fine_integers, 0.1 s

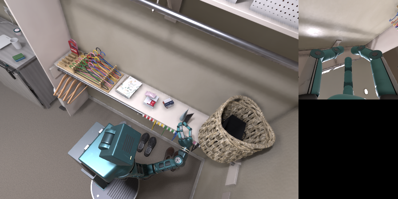R 250 464 1296, -68 67 30, -72 -69 -9, 21, tips 0 -20 152, 14 8 152, -18 10 153. Base. Camera 191 -136 2320, -19 52 -83, 84 52 14
24959,46431,129601,-14467,5088,19026,2117,0,-2008,15216,1411,815,15238,-1756,1014,15264,0,0,0

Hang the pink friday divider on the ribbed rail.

24862,46439,129616,-14473,5089,19019,2077,0,-2009,15211,1426,866,15245,-1782,1029,15301,-4682,16,-75
